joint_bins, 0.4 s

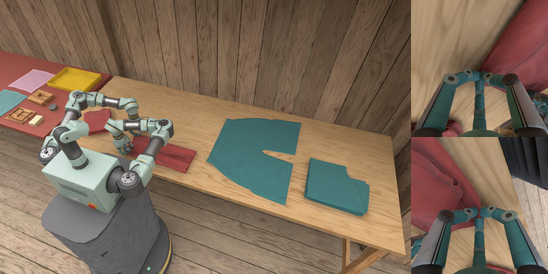R joints 88 1 -90 112 -133 113 135, 353 78 17, 7 0 -100, -50 87 -4, 2, tips 0 -11 144, 7 4 142, -7 4 142. L joints 101 21 -109 93 -104 91 -79, 498 84 18, -7 0 -100, -49 -87 3, 0, tips 0 6 142, 5 -3 142, -5 -3 142. Torso joints 243. Base. Camera -393 -761 1226, 62 26 -74, 36 -93 -3

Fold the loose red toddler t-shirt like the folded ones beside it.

128 128 128 128 128 128 128 32 128 128 128 128 128 128 128 128 128 132 130 130 136 125 126 134 17 128 150 140 154 113 147 102 113 148 128 128 128 128
